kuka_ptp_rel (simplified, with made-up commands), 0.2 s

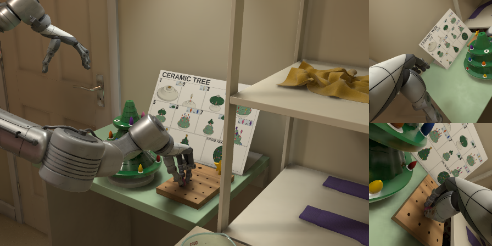R joints 50 61 -69 99 31 -44 42, 728 -315 39, 18 -20 -96, 90 42 8, 4, tips 17 39 135, 26 59 136, 7 60 135, -11 43 65. L joints 81 55 -58 139 64 -100 95, 539 93 316, 0 -1 -100, -100 2 0, 104, tips 8 17 129, 25 -119 131, 7 -120 132, -12 -121 128. Torso joints 820. Base. Camera 86 -1229 655, 54 76 -36, 82 -57 2

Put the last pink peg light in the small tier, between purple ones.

R: PTP_REL {A1 0.61, A2 0.58, A3 0.11, A4 0.73, A5 0.89, A6 -0.52, A7 -0.27}
R: GRIP(0.0)
R: SET_ring({ring_x 0.0, ring_y 1.0, ring_z -1.8})
